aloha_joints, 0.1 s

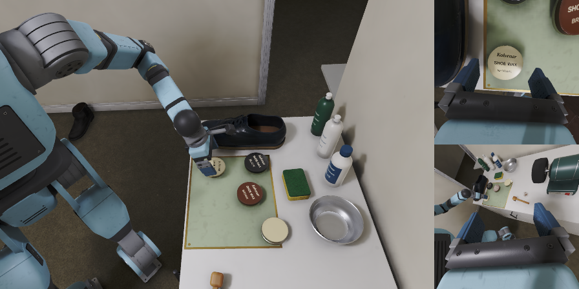R joints 50 20 -30 110 -99 79 4, 564 -48 421, 13 88 -47, 89 -31 -34, 94. L joints -42 43 18 134 -152 83 61, 286 498 54, 23 20 -95, 68 -74 1, 94. Torso joints 404. Camera 718 160 781, -49 42 -77, 70 71 -6
[-0.729, 0.743, 0.307, 2.338, -2.661, 1.446, 1.071, 1.00, 0.873, 0.349, -0.521, 1.926, -1.726, 1.372, 0.071, 1.00, 0.404]

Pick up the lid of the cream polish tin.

[-0.723, 0.741, 0.296, 2.323, -2.668, 1.434, 1.068, 1.00, 0.873, 0.349, -0.521, 1.925, -1.726, 1.372, 0.071, 1.00, 0.404]
